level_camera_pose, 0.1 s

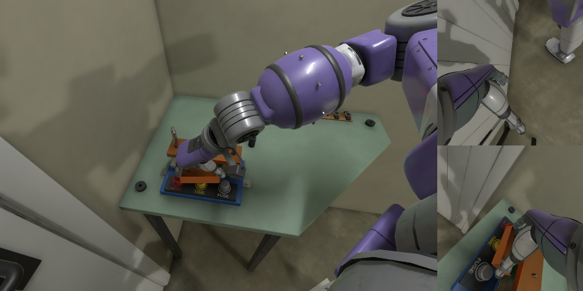R -47 433 269, 12 98 13, -99 11 9, 68, tips 14 -9 124, 16 103 125, 7 44 69, -10 40 61. L -197 905 -369, 22 76 -60, 52 -62 -59, 96, tips 15 12 123, 21 -106 124, 4 -106 125, -13 -107 122. Base. Head -36 50. Camera 1308, 0 77 64, 100 0 0
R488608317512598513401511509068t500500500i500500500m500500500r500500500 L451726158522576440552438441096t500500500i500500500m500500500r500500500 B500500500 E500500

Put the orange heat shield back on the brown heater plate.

R488608317512598513401511509053t500531504i501469504m500500498r500500497 E501500
